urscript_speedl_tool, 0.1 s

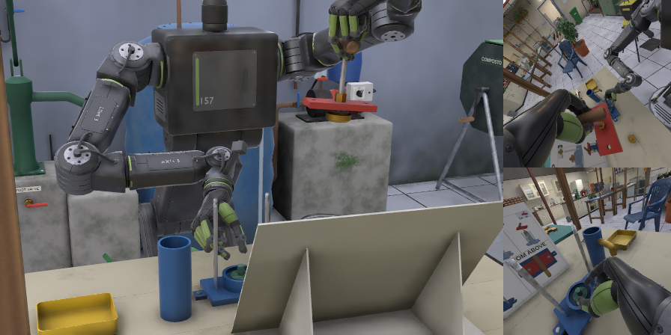R -28 538 1160, 53 63 -56, -72 0 -69, 15, tips 15 26 124, 15 68 125, 6 44 75, -10 40 66, -21 39 60. L 179 167 1222, -1 100 1, 95 0 33, 0, tips 15 -41 123, 24 -53 124, 5 -50 123, -10 -43 56, -22 -42 51. Base. Camera 612, 0 30 95, 100 -1 0

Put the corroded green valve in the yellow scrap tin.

speedl(in_tool([0.001, 0.020, 0.067, -0.19, -0.02, 0.15]), a=5) # right
rq_move(215) # right
set_thumb([0.000, 0.000, 0.000]) # right
set_index([0.000, 0.000, 0.000]) # right
set_middle([0.000, 0.000, 0.000]) # right
set_ring([0.000, 0.000, 0.000]) # right
set_little([0.000, 0.000, 0.000]) # right
speedl(in_tool([0.000, 0.000, 0.000, 0.00, 0.00, 0.00]), a=5) # left
rq_move(255) # left
set_thumb([0.000, 0.000, 0.000]) # left
set_index([0.000, 0.000, 0.000]) # left
set_middle([0.000, 0.000, 0.000]) # left
set_ring([0.000, 0.000, 0.000]) # left
set_little([0.000, 0.000, 0.000]) # left
set_base([0.000, 0.000, 0.00])
